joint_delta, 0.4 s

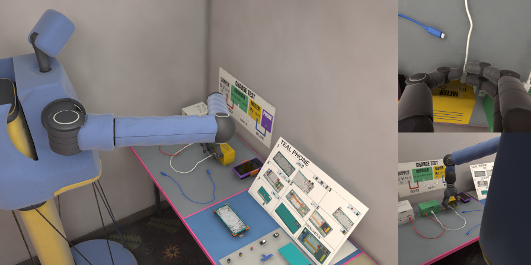R joints 84 15 -107 85 -71 -3 56, 771 30 33, -3 1 -100, -24 97 2, 4, tips 0 -15 159, 15 10 160, -15 13 160. Torso joints 778. Camera 68 -1416 1447, 31 72 -62, 92 -40 0

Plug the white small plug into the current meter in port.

R500497500489501503493496t500515491i500489493m500488493
